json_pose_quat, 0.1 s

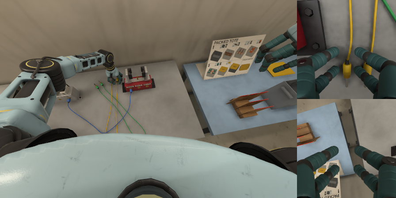R 381 -361 1269, 0 0 -100, 0 100 0, 24, tips 19 -20 131, 19 20 131, -19 20 131, -19 -20 131. L 549 281 875, -6 -2 -100, -19 98 -1, 24, tips 18 20 131, 19 -20 131, -19 -20 131, -19 21 131. Base. Camera 116 4 1508, 43 3 -90, 7 -100 0
{"right": {"position": [0.381, -0.361, 1.269], "rotation": [0.001, 0.000, -1.000, 0.000], "gripper": 0.024, "thumb": [0.019, -0.020, 0.131], "index": [0.019, 0.020, 0.131], "middle": [-0.019, 0.020, 0.131], "ring": [-0.019, -0.020, 0.131]}, "left": {"position": [0.549, 0.281, 0.875], "rotation": [0.028, 0.093, -0.995, 0.006], "gripper": 0.024, "thumb": [0.018, 0.020, 0.131], "index": [0.019, -0.020, 0.131], "middle": [-0.019, -0.020, 0.131], "ring": [-0.019, 0.021, 0.131]}, "base": [0.000, 0.000, 0.000]}

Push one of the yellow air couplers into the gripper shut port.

{"right": {"position": [0.380, -0.361, 1.269], "thumb": [0.019, -0.019, 0.130], "index": [0.019, 0.021, 0.131], "middle": [-0.019, 0.021, 0.131]}, "left": {"position": [0.549, 0.281, 0.864], "rotation": [0.027, 0.091, -0.995, 0.005], "middle": [-0.019, -0.021, 0.131]}}
